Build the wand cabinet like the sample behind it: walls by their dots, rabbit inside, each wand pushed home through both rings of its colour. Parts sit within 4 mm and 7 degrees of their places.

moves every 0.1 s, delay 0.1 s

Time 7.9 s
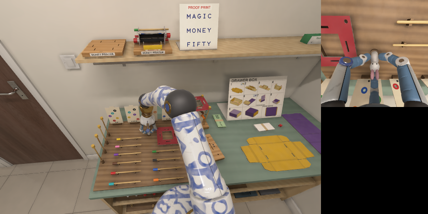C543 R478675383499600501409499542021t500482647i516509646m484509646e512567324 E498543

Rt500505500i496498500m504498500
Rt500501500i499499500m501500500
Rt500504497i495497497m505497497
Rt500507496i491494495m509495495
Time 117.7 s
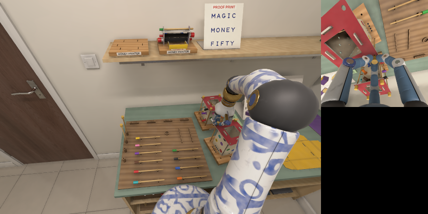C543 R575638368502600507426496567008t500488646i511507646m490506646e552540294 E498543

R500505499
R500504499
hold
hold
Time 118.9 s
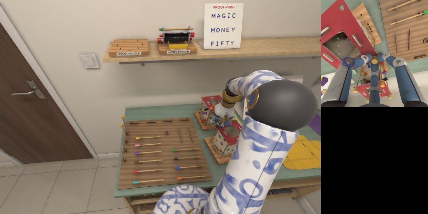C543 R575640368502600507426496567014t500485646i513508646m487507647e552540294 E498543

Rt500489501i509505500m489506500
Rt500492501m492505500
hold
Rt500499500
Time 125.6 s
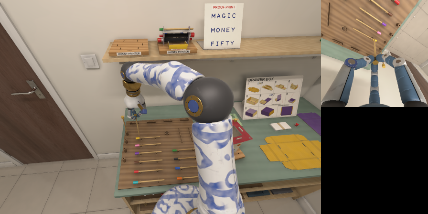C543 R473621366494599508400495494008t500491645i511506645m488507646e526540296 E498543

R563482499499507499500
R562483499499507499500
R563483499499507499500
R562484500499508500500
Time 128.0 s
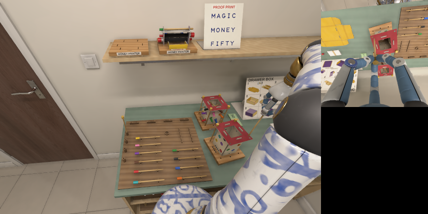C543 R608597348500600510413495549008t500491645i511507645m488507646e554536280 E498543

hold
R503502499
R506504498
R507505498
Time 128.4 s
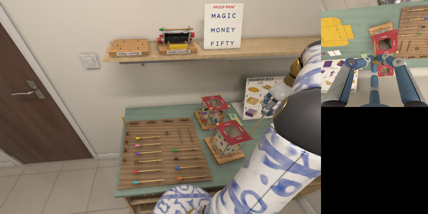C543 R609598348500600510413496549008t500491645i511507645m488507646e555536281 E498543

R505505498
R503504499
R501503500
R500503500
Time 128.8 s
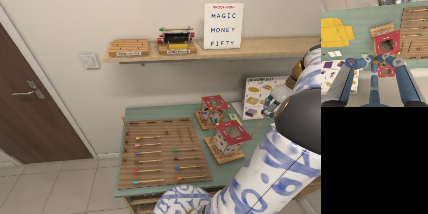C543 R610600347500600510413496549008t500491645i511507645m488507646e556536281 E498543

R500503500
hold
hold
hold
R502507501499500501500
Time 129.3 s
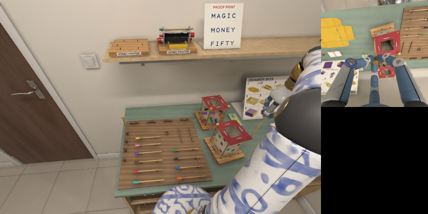C543 R610601347500600510413496549008t500491645i511507645m488507646e556536281 E498543

R504515503498500503500
R503526503
R501534501
R500539499
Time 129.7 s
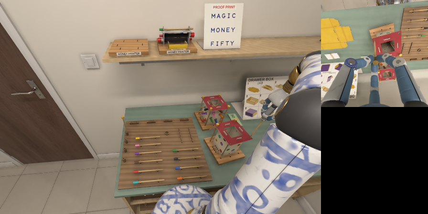C543 R611609348498600508413494549008t500491645i511507645m488507646e558538284 E498543

R500542499
R500543500
R500541499e510505504
R500536499
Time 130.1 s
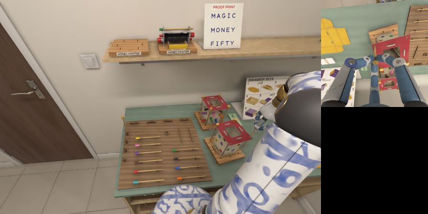C543 R611627348498600508413494549008t500491645i511507645m488507646e562540286 E498543

R500527500
R499514500
hold
hold
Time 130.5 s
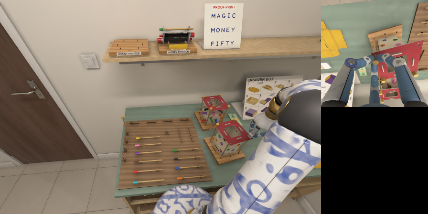C543 R611637348498600508413494549008t500491645i511507645m488507646e564541288 E498543

hold
R500500500i477490485m525488483
R500501500
R500503500
R500504501
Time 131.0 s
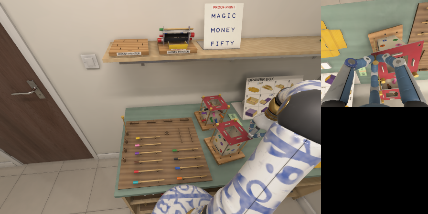C543 R611638348498600508413494549008t500491645i511507645m488507646e564541288 E498543

R500504501
R500504500
R500504500
hold
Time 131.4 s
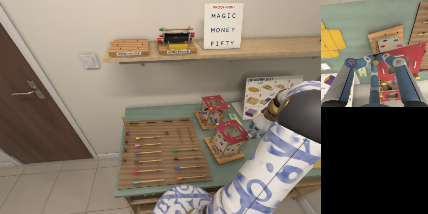C543 R611639348498600508413494549008t500491645i511507645m488507646e564542288 E498543

hold
hold
Rt500508496i488495494m513494493
Rt500499500i499500500m501500500
Ri501500500m499500500
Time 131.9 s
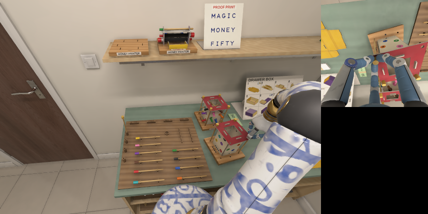C543 R612640348498600508413494549010t500490646i512507646m487508646e564542288 E498543

Rt500499500i501501500m499501500
Rt500499499i501501499m499501499
Rt500498499i502501499m498501499
Rt500489500i508505500m492504500
Rt500487501i510506501m491505501
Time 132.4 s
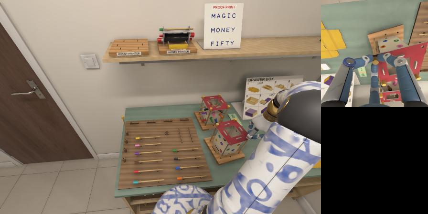C543 R612640348498600508413494549016t500487645i514508645m485509646e564542288 E498543

Rt500489501i508504501m494504501
Ri503502500
Ri501500500
hold
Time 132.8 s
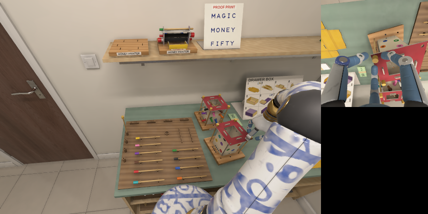C543 R612640348498600508413494549036t500474646i523513646m478513647e564542288 E498543

R500495499t500495500i504502500m496502500
R499485499
R490481501500498500500
R473484504500496500500
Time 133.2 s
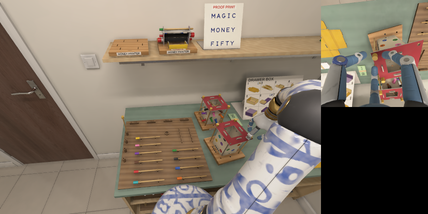C543 R610635348498600508412494548044t500470646i526515646m474515647e562540287 E498543

R456490508500495500500
R443493511500495500500
R437495512500494500500
R434497512500494500500
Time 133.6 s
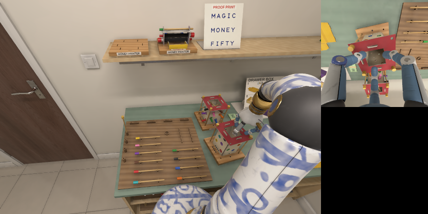C543 R587632352498600508409495541045t500470646i526515646m474515647e552536283 E498543

R434499512500494500500
R434501513500493501500
R436501514500493501500
R435502514500493501500
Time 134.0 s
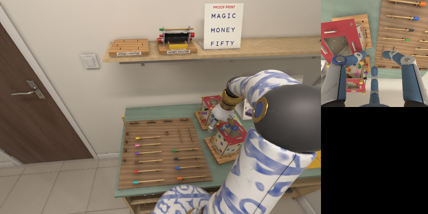C543 R559632358497600508405495532045t500470646i526515646m474515647e544534281 E498543

R435502514500492501500
R436502513500492500500
R435502513501493500500
R435501513501493501500
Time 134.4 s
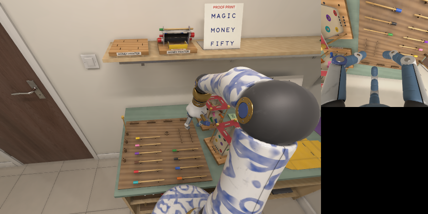C543 R531633363497600508402496521045t500470646i526515646m474515647e539535285 E498543

R435501514500492501500
R436501514500492501500
R435501513501493501500
R435501513501493501500
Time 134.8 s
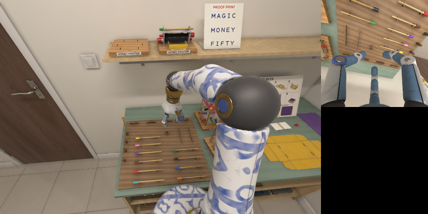C543 R502633369496600507401495510045t500470646i526515646m474515647e533539295 E498543

R435501514501493500500
R436502514501493500500
R436501513501493501500
R435501513501494501500
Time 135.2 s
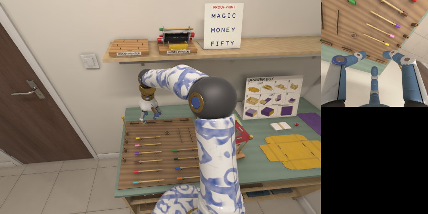C543 R474634374495600507400495500045t500470646i526515646m474515647e522547306 E498543

R436501514501494501500
R438501513501494501500
R447503511501495501500
R463507508501495500500
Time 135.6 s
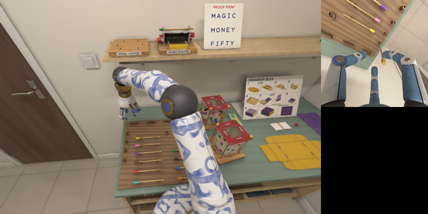C543 R448634379495600507400495491045t500470646i526515646m474515647e506560316 E498543

R481506506
R493503503501499501500
hold
hold
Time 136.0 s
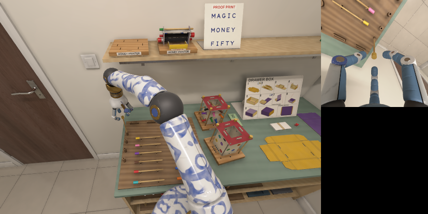C543 R443636381494600507401495488045t500470646i526515646m474515647e502565317 E498543

hold
hold
R501509500t500505500i496498500m505497500
R500517501
R500513501
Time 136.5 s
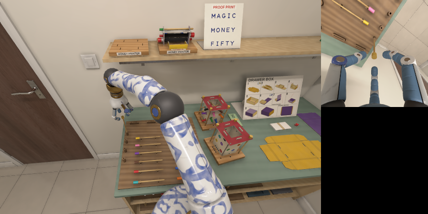C543 R443639381494600508401495488041t500472646i525514646m476514647e502566318 E498543

Rt500505500i496498500m505497500
R501500500i496498500m505497500
Rt500504500i496498500m505497500
Rt500504500i496498500m505497500
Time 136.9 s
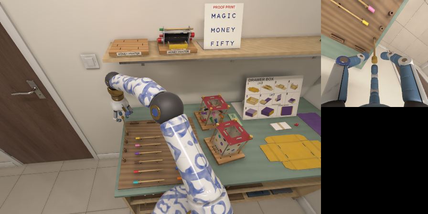C543 R443641381494600508401495488029t500478646i520512646m482511647e502566318 E498543

Rt500504500i496498500m505497500
Rt500504500i496498500m505497499
Rt500504500i496498500m505497499
Rt500504500i496497500m505497500
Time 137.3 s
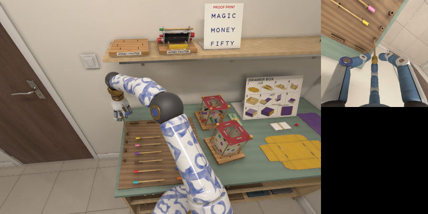C543 R443641381494600508401495488018t500482646i516510646m487507647e502566318 E498543

Rt500504500i496497500
Rt500505500i496497500m504498500
Rt500503498i496497497m505497497
Rt500510495i487492492m514492491
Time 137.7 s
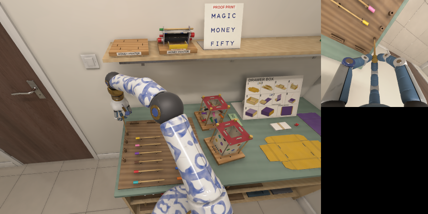C543 R443641381494600508401495488012t500486647i513508647m490506647e502566318 E498543

Rt500516490i479488485m521487484
Rt500518490i477487485m522487483
hold
Rt500514492i481488488m519490487
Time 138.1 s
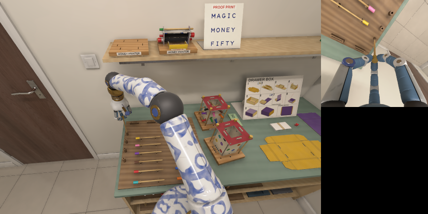C543 R443641381494600508401495488008t500487646i512508646m492504646e502566318 E498543

Rt500511494i486490491m516493490
hold
Rm516494490
R500497500
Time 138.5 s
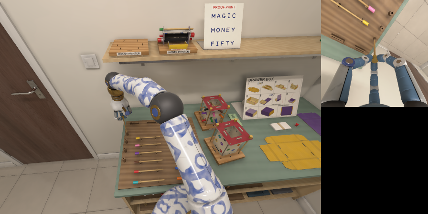C543 R443641381494600508401495488009t500487646i512508646m491504646e502566318 E498543

R500486500
R501475499
R506472498500501500500
R515475496500502500500
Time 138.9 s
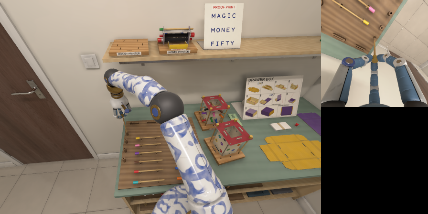C543 R443634381494600508401495488009t500487646i512508646m492504646e503563317 E498543

R533479491500503500500
R550481486499505500500
R560482483499505500500t500513494i485488490m517493490
R562484482499505500500t500515492i482487488m519492488
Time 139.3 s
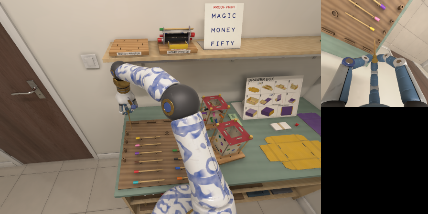C543 R459625377494599508400494494009t500487646i512508646m492504646e516549308 E498543

R564485481499506499500t500516491i480486486m521491486
R565484481499506499500t500517490i479485485m522491485
R564485481499506499500
R565485481499506499500
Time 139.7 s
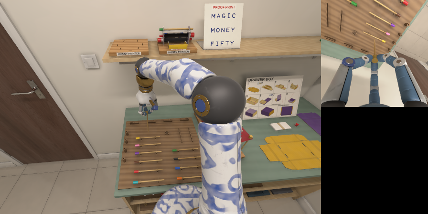C543 R487619369495599509400495503008t500487645i512507646m492504645e529538292 E498543

R564485482499506499500
R565485482499507499500
R565485482500507500500
R564485482500506500500
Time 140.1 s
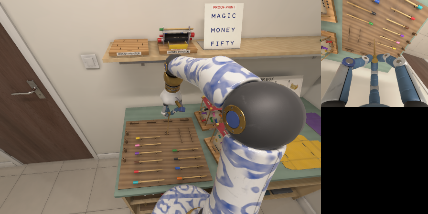C543 R514613361496599509401495512008t500487645i512507646m492504645e535532276 E498543

R564485482499506499500
R563485482499506499500
R564484482499506499500
R565483482499506499500
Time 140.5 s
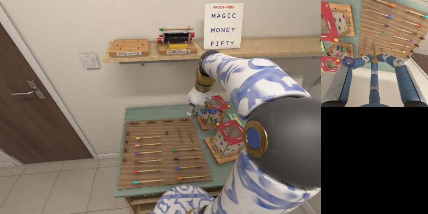C543 R541606353496599510402494521008t500487645i512507646m492504645e536531267 E498543

R565483482499506499500
R564483483500505499500
R561484484500505499500
R555487486500505499500
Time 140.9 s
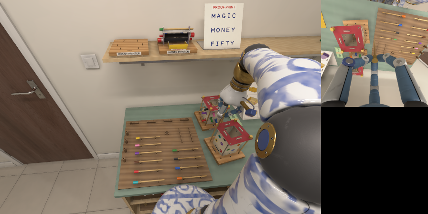C543 R569599346497599510404495529008t500487645i512507646m492504645e539531266 E498543

R542495489499504499500
R524502494499503499500
R510503498t500514492i482486487m520493487
R503501499t500511494i486488490m516496491
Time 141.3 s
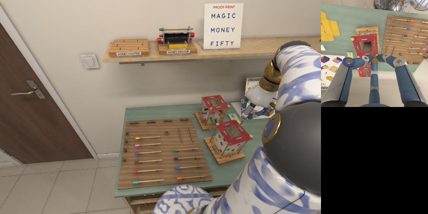C543 R584597342498600509406495534008t500487645i512507646m492504645e541531268 E498543

hold
hold
R497501497
R496502494
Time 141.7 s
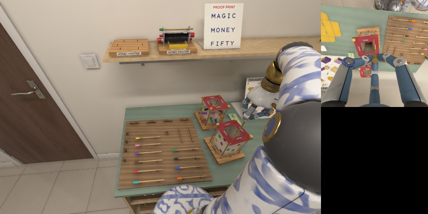C543 R584597342499600509406496534009t500487645i514507646m493505645e541531267 E498543

R495501493i483488489m515493490
R496502494
R498502496t500512494i482488488m516493490
R500502499t500513493i481488488
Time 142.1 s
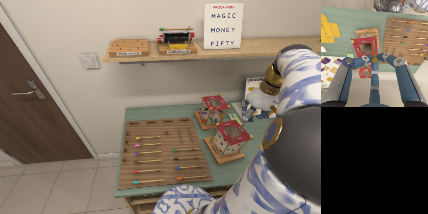C543 R583598339499600509406496534009t500487645i514507646m493505645e539530265 E498543

R500503500
R500503500i480487487m517492489
hold
R500501500
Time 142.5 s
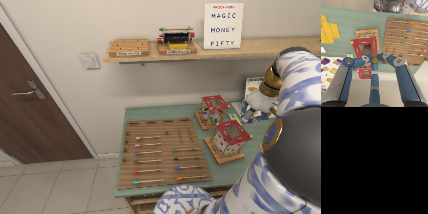C543 R583599339499600509406496534009t500487645i514507646m493505645e540530265 E498543

hold
hold
R500497500
R500496500
